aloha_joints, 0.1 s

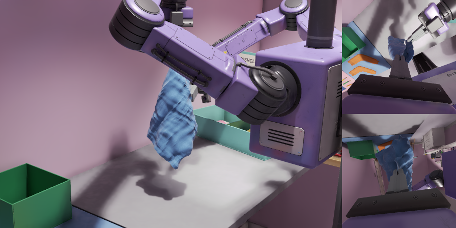R joints 121 31 49 108 31 -49 -96, 403 58 259, -30 88 -38, -95 -33 0, 2. L joints 128 40 88 104 -9 -129 -104, 405 118 402, 0 0 -100, -63 -78 0, 2. Torso joints 756. Base. Camera -424 1126 625, 61 -74 -29, -77 -64 2
[2.229, 0.691, 1.529, 1.820, -0.162, -2.259, -1.818, 0.02, 2.113, 0.542, 0.859, 1.889, 0.547, -0.862, -1.675, 0.02, 0.756, 0.000, 0.000, 0.000]

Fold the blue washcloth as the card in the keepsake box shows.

[2.255, 0.693, 1.492, 1.827, -0.174, -2.221, -1.661, 0.00, 2.127, 0.549, 0.847, 1.904, 0.538, -0.843, -1.674, 0.00, 0.757, 0.000, 0.000, 0.000]
